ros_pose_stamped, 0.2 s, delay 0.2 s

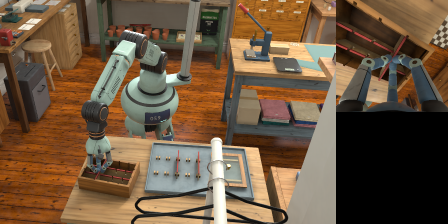R 504 -387 55, 14 -4 -99, -53 -85 -4, 0, tips 0 -9 146, 6 5 144, -5 6 145. Base. Camera 1487 -476 988, -77 29 -56, 33 94 3
pose: {position: {x: 0.5042, y: -0.3868, z: 0.0554}, orientation: {x: -0.958, y: 0.276, z: -0.073, w: 0.002}}
gripper: {position: 0.0000}
thumb: {thumb_x: 0.0000, thumb_y: -0.0087, thumb_z: 0.1460}
index: {index_x: 0.0060, index_y: 0.0055, index_z: 0.1443}
middle: {middle_x: -0.0046, middle_y: 0.0055, middle_z: 0.1446}
base: {forward: 0.0000, left: 0.0000, turn_left: 0.000}

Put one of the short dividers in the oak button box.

pose: {position: {x: 0.5043, y: -0.3869, z: 0.0461}, orientation: {x: -0.958, y: 0.276, z: -0.073, w: 0.002}}
gripper: {position: 0.0134}
thumb: {thumb_x: 0.0000, thumb_y: 0.0110, thumb_z: 0.1336}
index: {index_x: -0.0137, index_y: -0.0076, index_z: 0.1293}
middle: {middle_x: 0.0147, middle_y: -0.0090, middle_z: 0.1287}
base: {forward: 0.0000, left: 0.0001, turn_left: 0.000}
